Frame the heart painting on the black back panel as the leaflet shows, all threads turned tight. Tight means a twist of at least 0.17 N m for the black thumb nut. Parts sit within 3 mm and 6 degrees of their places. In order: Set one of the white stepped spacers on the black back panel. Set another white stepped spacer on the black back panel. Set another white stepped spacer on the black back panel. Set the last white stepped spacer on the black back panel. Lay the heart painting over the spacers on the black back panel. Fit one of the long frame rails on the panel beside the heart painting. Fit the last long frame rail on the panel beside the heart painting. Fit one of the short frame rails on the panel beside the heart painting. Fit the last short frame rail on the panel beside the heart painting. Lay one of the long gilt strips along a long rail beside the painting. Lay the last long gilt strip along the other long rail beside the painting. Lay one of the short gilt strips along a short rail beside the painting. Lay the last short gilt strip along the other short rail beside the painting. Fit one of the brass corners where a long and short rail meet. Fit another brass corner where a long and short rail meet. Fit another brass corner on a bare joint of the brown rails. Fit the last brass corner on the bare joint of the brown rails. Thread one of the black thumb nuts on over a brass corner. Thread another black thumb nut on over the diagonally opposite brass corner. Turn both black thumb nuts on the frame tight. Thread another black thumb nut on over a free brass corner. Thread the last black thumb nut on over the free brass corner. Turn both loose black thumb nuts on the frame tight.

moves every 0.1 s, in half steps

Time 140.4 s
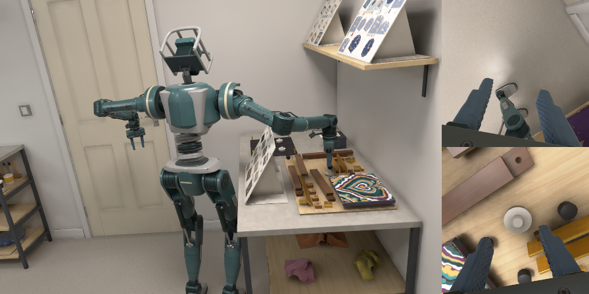C519 R618679646500600499533501595054e558609606 L351679788501600500585499553052e328594721

R503514501503500514500
R507526501509500529500
R510528503511500532500
R508522503509498529500
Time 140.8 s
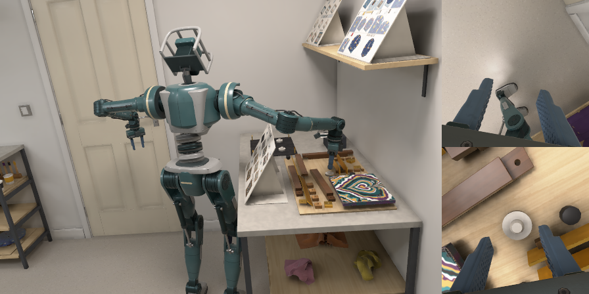C519 R620683646484599505533501595054e564609612 L351679788501600500585499553052e328594721

R503512503507498517500
R503504501502500506500
hold
R499500498
